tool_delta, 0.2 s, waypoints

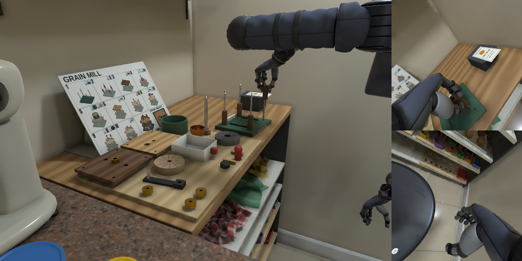R 780 820 1004, 24 93 -28, -61 37 70, 60, tips 15 9 125, 21 84 126, 4 85 125, -12 85 122, -28 87 109. L 291 250 1155, 1 100 5, 66 3 -75, 12, tips 15 -32 124, 24 -57 125, 7 -62 125, -11 -43 56, -22 -42 51. Camera 1308, 0 35 94, 100 1 0

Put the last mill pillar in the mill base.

R500500500500500500499t500500500i500499500m500499500r500500500l500500500 L498501526500515500488t500490497i500501500m499510496r500500500l500500500
